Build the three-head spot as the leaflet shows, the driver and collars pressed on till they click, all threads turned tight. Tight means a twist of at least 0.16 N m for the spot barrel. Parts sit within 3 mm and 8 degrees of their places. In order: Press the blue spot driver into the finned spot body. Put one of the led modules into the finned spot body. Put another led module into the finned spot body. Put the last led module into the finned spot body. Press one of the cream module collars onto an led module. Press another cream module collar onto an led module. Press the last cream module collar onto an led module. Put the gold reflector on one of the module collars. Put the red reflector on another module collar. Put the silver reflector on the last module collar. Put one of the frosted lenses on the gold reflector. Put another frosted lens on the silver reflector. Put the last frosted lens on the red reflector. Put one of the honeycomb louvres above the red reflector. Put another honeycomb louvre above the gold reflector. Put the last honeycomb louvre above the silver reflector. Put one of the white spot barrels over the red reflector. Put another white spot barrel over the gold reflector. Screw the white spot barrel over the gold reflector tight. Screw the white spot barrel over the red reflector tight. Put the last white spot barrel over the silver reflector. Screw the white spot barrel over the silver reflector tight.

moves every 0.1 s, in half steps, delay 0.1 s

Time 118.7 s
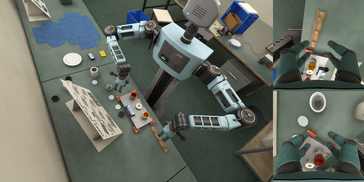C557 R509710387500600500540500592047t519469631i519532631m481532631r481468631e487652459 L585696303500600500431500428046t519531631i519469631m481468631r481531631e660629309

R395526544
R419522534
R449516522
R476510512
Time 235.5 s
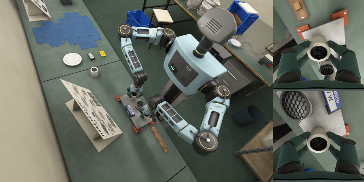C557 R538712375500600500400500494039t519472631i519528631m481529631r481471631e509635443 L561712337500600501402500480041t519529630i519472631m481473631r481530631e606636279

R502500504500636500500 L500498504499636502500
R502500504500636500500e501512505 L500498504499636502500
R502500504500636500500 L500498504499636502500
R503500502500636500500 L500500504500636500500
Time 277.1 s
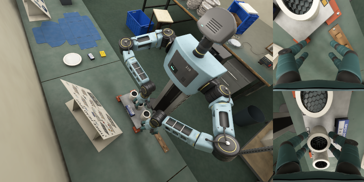C557 R550712357500600500410500456050t518467630i519533631m481533631r481467631e513643423 L563715312500600500598500482058t519537631i519462632m481462631r481538631e620626274

hold
Rt500504500i500495500m500495500r500505500
hold
Rt500504500r500505500
Rt500501500i500501500m500501500r500505500
Rt500503500i500494499m500495499r500505499
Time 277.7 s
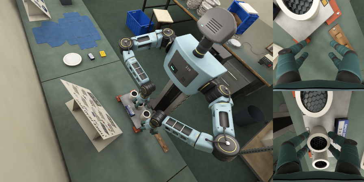C557 R550712357500600500410500456046t518470631i519532631m481531631r481471631e513643423 L563715312500600500598500482058t519537631i519462632m481462631r481538631e620626274

Rt500507499i500487498m500488498r500511498
Rt500511498i500481496m500481496r500516496
Rt500510498m500483496
R502500501500524500500
R502500501500566500500i500484496
R502500501500606500500
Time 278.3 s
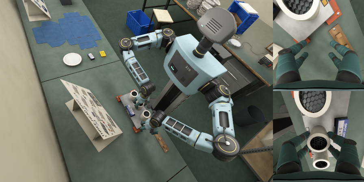C557 R550712357500600501407500462042t519471630i519529631m481528631r481472631e513644423 L563715312500600500598500482058t519537631i519462632m481462631r481538631e620626274

R501500503500628500500
R501500503500636500500
R501500503500638500500
R501500503500638500500
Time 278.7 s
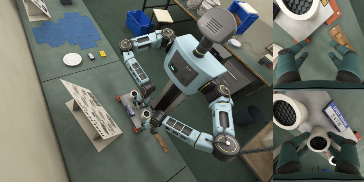C557 R550712357500600501403500522042t519471630i519529631m481528631r481472631e514647423 L563715312500600500598500482058t519537631i519462632m481462631r481538631e620626274

R501500503500638500500
R501500503499638502500
R501500503499638502500
R501500503500638500500
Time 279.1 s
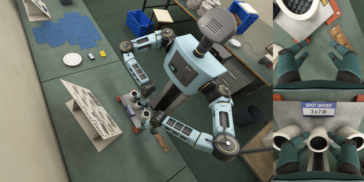C557 R550712357500600500457500590042t519471630i519529631m481528631r481472631e515651425 L563715312500600500598500482058t519537631i519462632m481462631r481538631e620626274

R501500503500638500500
R500500504500638500500
R500500504500638500500
R500500504500638500500
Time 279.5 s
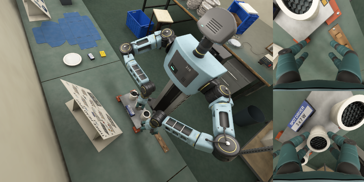C557 R550712357500600500525500597042t519471630i519529631m481528631r481472631e516656426 L563715312500600500598500482058t519537631i519462632m481462631r481538631e620626274

R500500504500638500500
R500500504500638500500
R500500504500638500500
R500500504501636498500
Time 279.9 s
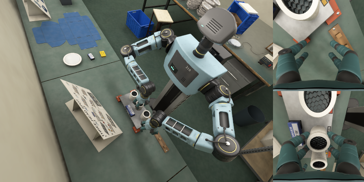C557 R550712357500600500591500541042t519471630i519529631m481528631r481472631e518661427 L563715312500600500598500482058t519537631i519462632m481462631r481538631e620626274

R501500505501638498500
R501500505500614500500
R501500505500574500500
hold
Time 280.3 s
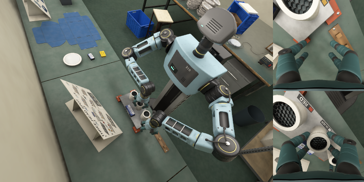C557 R550712357500600500596500470040t519472630i519528630m481529631r481472631e522666428 L563715312500600500598500482058t519537631i519462632m481462631r481538631e620626274

hold
hold
hold
Rt500504499i500493498m500491498r500508498 L522490490500494500500
Rt500499500i500499500m500501500r500501500 L546480474500488500500
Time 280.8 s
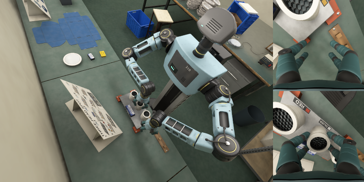C557 R550712357500600500593500464040t518472630i519528630m481529631r481472631e522667428 L563715312500600500598500482058t519537631i519462632m481462631r481538631e620626274

Rt500498500i500502500m500502500r500498500 L570472458500482500500
R502494504t500496500i500504500m500504500r500496500 L581470450498480499500
R501470503t500492500i500507500m500507500r500492500 L572474457499482497500
R498444508i500508500m500507500r500492499e479464492 L557478467499484497500e585514502
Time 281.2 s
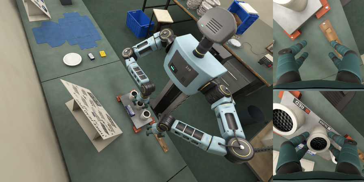C557 R550712357500600500593500463047t518469630i519531631m481532631r481468631e522667428 L574711305499600500600501492058t519537631i519462632m481462631r481538631e633625271

R477434535i500505500m500504500e466450522 L535486481
R455442568r500498500e453434563
R434460598e459444608
R427476615e474456629
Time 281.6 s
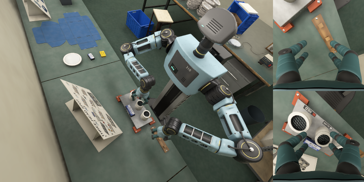C557 R547703361500600499593500462058t518463630i519537631m481537631r481462631e517661431 L580709301500600500600500498058t519537631i519462632m481462631r481537631e645627272

R424490620e491464639
R426500621e506464643
R426506621
R426512621
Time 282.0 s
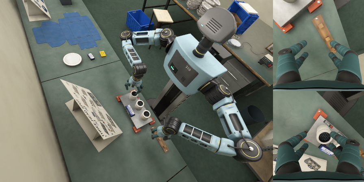C557 R533700382500600499593499462058t518462630i519537631m481537631r481462631e515654454 L580709302500600500600500498058t519537631i519462632m481462631r481537631e645627272

R427518619
R428522618
R431524612
R437526602
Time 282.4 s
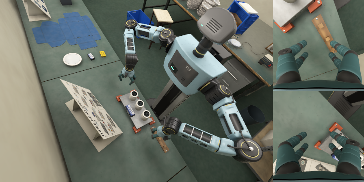C557 R522703400501600499593499462058t518462630i519537631m481537631r481462631e521646477 L580708302500600500600500498058t519537631i519462632m481462631r481537631e645627272

R449526581
R465524558
R481516533
hold
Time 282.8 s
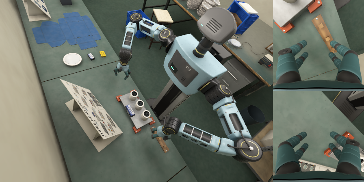C557 R513707415501600499593499462058t518462630i519537631m481537631r481462631e529640489 L580708302500600500600500498058t519537631i519462632m481462631r481537631e645627272

hold
hold
hold
hold
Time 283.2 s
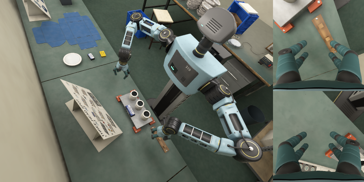C557 R512708416501600500593499462058t518462630i519537631m481537631r481462631e529639490 L580708302501600500600499498058t519537631i519462632m481462631r481537631e645627271

hold
R503498499
hold
hold
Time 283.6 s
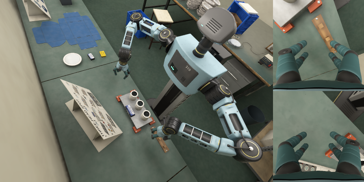C557 R512708416500600500593499462058t518462630i519537631m481537631r481462631e529639490 L580708302500600500600500498058t519537631i519462632m481462631r481537631e645627271

hold
hold
hold
hold
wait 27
done
